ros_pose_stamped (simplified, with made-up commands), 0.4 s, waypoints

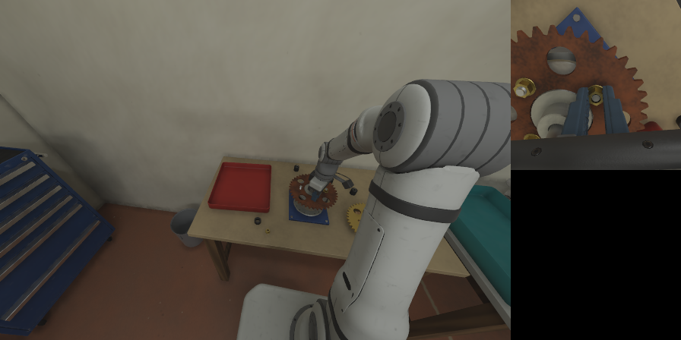R 494 -2 147, 0 0 -100, -84 54 0, 14. Base. Head 10 42. Camera 6 165 703, 73 13 -67, 18 -98 0
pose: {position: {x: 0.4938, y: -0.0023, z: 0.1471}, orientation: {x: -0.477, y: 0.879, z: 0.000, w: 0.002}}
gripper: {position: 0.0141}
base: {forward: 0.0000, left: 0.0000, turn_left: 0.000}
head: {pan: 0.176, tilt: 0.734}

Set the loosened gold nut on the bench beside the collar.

pose: {position: {x: 0.4938, y: -0.0023, z: 0.1471}, orientation: {x: -0.789, y: 0.614, z: -0.003, w: 0.000}}
gripper: {position: 0.0000}
base: {forward: -0.0001, left: 0.0000, turn_left: 0.000}
head: {pan: 0.174, tilt: 0.732}
